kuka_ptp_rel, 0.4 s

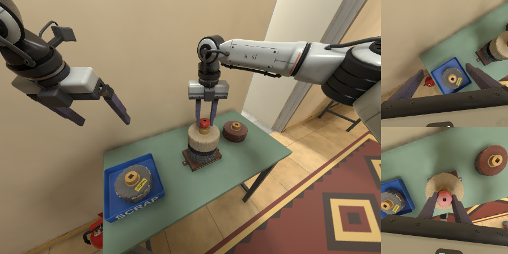R joints 106 20 -100 71 -75 90 54, 547 -114 228, 1 0 -100, -8 -100 0, 43. L joints 99 50 -71 111 -93 101 57, 485 216 318, 36 -2 -93, -6 -100 -1, 127. Torso joints 337. Base. Head -7 41. Camera 153 -10 554, 75 -9 -66, -12 -99 0

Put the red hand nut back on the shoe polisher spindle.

R: PTP_REL {A1 2.29, A2 -0.70, A3 -4.16, A4 -0.32, A5 3.29, A6 -2.07, A7 47.26}
R: GRIP(32.6)
L: PTP_REL {A1 -0.05, A2 -0.01, A3 -0.03, A4 0.02, A5 -0.05, A6 -0.04, A7 0.01}
